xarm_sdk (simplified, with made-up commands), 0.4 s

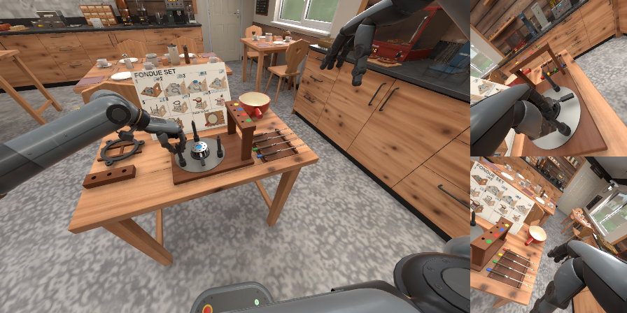R 512 -325 1160, 0 0 -100, 100 0 0, 96, tips 17 -13 122, 29 106 123, 6 107 125, -18 107 121. L 563 139 909, -1 -5 -100, -45 89 -4, 4, tips 16 -37 124, 25 -60 125, 6 -55 124, -14 -43 56. Base. Camera 131 -11 1287, 70 -9 -71, -13 -99 0
right.set_servo_cartesian([512.0, -325.1, 1160.1, -180.0, 0.0, 90.0])
right.set_gripper_position(850)
right.move_thumb(16.8, -12.7, 121.9)
right.move_index(29.1, 106.0, 123.5)
right.move_middle(5.6, 107.0, 124.6)
right.move_ring(-18.0, 106.8, 121.1)
left.set_servo_cartesian([563.0, 138.8, 908.5, -177.6, -1.7, -153.3])
left.set_gripper_position(32)
left.move_thumb(16.4, -37.2, 124.1)
left.move_index(24.7, -60.0, 125.3)
left.move_middle(5.6, -54.7, 124.5)
left.move_ring(-13.5, -42.6, 56.4)
base.move(0.0, 0.0, 0.0)

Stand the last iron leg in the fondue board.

right.set_servo_cartesian([511.9, -325.2, 1160.1, -179.9, 0.0, 90.0])
left.set_servo_cartesian([562.8, 138.6, 909.0, -177.6, -1.7, -153.3])
left.set_gripper_position(23)
left.move_thumb(16.4, -36.2, 124.1)
left.move_index(24.7, -60.1, 125.3)
left.move_ring(-13.3, -41.9, 56.9)
